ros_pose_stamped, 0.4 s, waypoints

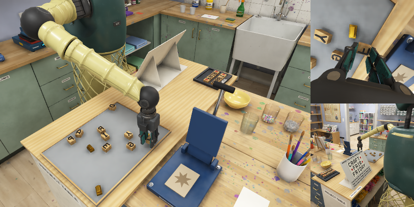R 852 -431 56, 0 0 -100, 97 22 0, 33. Base. Camera 1296 -905 770, -51 60 -62, 76 65 0
pose: {position: {x: 0.8520, y: -0.4309, z: 0.0559}, orientation: {x: 0.623, y: 0.782, z: 0.000, w: 0.001}}
gripper: {position: 0.0327}
base: {forward: 0.0000, left: 0.0000, turn_left: 0.000}

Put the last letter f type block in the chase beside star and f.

pose: {position: {x: 0.8463, y: -0.4082, z: 0.0928}, orientation: {x: 0.626, y: 0.780, z: -0.004, w: 0.000}}
gripper: {position: 0.0239}
